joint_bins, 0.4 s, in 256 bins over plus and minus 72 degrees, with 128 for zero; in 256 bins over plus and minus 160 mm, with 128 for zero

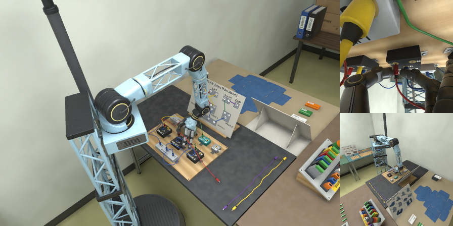R joints -20 82 6 89 12 50 102, 430 256 67, -69 -1 -73, 0 -100 1, 14, tips 0 -19 158, 30 123 158, 0 18 160, -30 124 157. Torso joints 845. Camera 100 -960 1393, 17 74 -66, 94 -32 -11

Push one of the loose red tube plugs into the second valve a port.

128 127 128 130 128 126 128 22 128 128 128 128 129 127 128 127 128 128 128 128 128
